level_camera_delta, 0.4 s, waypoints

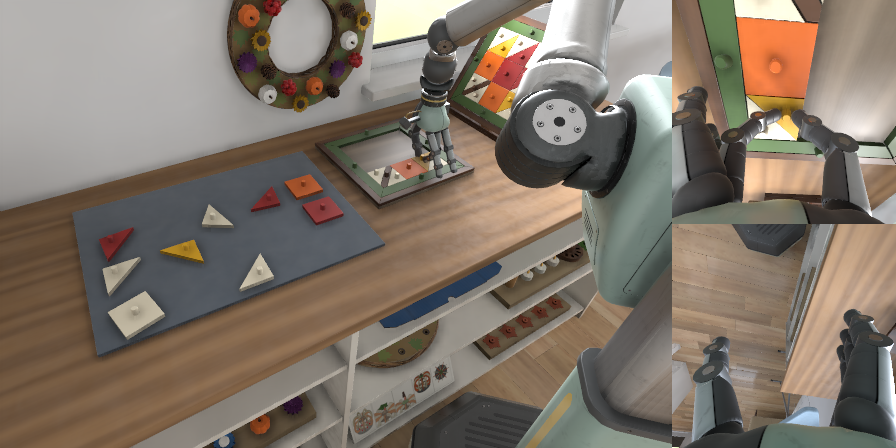R 742 399 777, 0 100 -1, -75 1 67, 126, tips 0 -75 145, 23 74 147, 0 74 147, -23 74 147. L 244 611 959, 1 100 0, -52 0 86, 11, tips 0 18 145, 23 -88 140, 0 -11 146, -23 -89 140. Base. Camera 646, 2 67 74, 100 -3 0

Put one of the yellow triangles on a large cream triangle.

R500500500500500500500 L500498500500500500515t500507500i500487491m500492500r500489491 B500500500
